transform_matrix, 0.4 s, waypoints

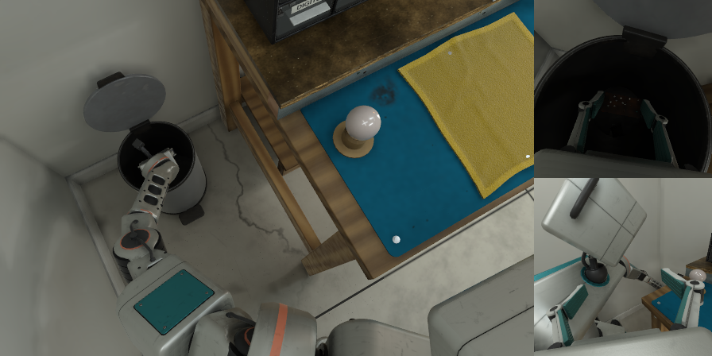R 378 -91 1085, -33 94 -8, 94 33 7, 144. L 613 762 296, 34 38 -86, 75 -66 0, 79. Camera 281 321 1602, 27 5 -96, 28 -96 3
right matrix: -0.090 0.940 -0.328 0.378 0.052 0.334 0.941 -0.091 0.995 0.068 -0.079 1.085; gripper: 0.144
left matrix: 0.573 0.747 0.337 0.613 0.643 -0.665 0.380 0.762 0.508 -0.001 -0.862 0.296; gripper: 0.079

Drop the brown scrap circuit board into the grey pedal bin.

right matrix: -0.089 0.940 -0.330 0.379 0.050 0.335 0.941 -0.091 0.995 0.067 -0.077 1.085
left matrix: 0.578 0.747 0.329 0.613 0.644 -0.665 0.378 0.762 0.501 -0.007 -0.865 0.284; gripper: 0.069
